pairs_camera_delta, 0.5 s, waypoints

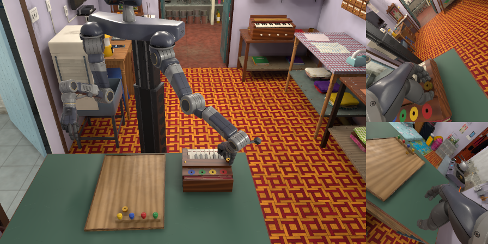R -544 56 1500, 0 83 56, 13 56 -82, 64, tips 15 7 125, 24 86 125, 6 86 125, -10 40 66, -22 39 59. L 221 182 1421, 0 82 57, 20 56 -80, 29, tips 14 -25 124, 23 -69 125, 7 -69 126, -10 -40 66, -21 -39 59. Base. Camera 1890, 0 -83 -56

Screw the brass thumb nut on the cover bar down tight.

R: grip=+1 thumb thumb_x=+0 thumb_y=+0 thumb_z=+0 index index_x=+0 index_y=+0 index_z=+0 middle middle_x=+0 middle_y=+0 middle_z=+0 ring ring_x=+0 ring_y=+0 ring_z=+0 little little_x=+0 little_y=+0 little_z=+0 | L: position x=-1 y=+0 z=+0 rotation rx=+0.2 ry=+3.6 rz=+2.6 grip=-8 thumb thumb_x=+1 thumb_y=-2 thumb_z=+0 index index_x=+0 index_y=+8 index_z=+0 middle middle_x=+0 middle_y=+3 middle_z=-1 ring ring_x=+0 ring_y=-1 ring_z=+0 little little_x=+1 little_y=+0 little_z=+0 | base forward=+0 left=+0 turn_left=+0.0
